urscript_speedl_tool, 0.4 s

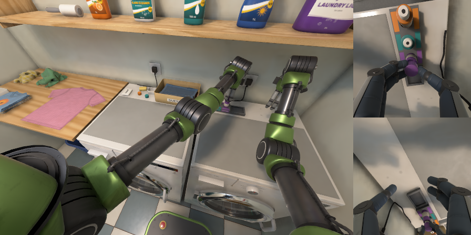R 506 444 528, 0 100 0, -62 0 -79, 64, tips 0 -41 145, 12 40 146, -12 39 146. L 318 485 623, 1 100 2, 47 -3 88, 16, tips 0 18 144, 12 -16 146, -12 -15 146. Base. Camera 583, 0 73 69, 100 0 0

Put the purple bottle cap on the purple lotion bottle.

speedl(in_tool([0.000, 0.000, 0.000, 0.00, 0.00, 0.00]), a=5) # right
rq_move(125) # right
set_thumb([0.000, 0.000, 0.000]) # right
set_index([0.000, 0.000, 0.000]) # right
set_middle([0.000, 0.000, 0.000]) # right
speedl(in_tool([0.000, -0.002, -0.010, 0.00, 0.00, 0.00]), a=5) # left
rq_move(252) # left
set_thumb([0.000, 0.000, 0.000]) # left
set_index([0.000, 0.000, 0.000]) # left
set_middle([0.000, 0.000, 0.000]) # left
set_base([0.000, 0.000, 0.000])
